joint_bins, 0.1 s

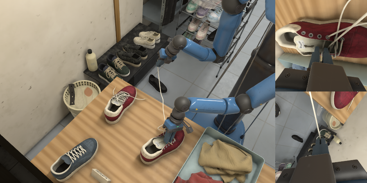R joints 19 -10 138 -14 -107 -89, 368 -370 987, 25 -34 -91, 84 -38 38, 2. L joints -30 23 80 -23 -87 -69, 601 16 903, 42 20 -88, -91 16 -39, 13. Torso joints 720. Base. Camera 1045 342 2039, -35 -47 -81, -82 57 2

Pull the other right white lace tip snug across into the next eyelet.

128 128 128 128 128 128 0 128 127 130 129 128 127 35 128 128 128 128
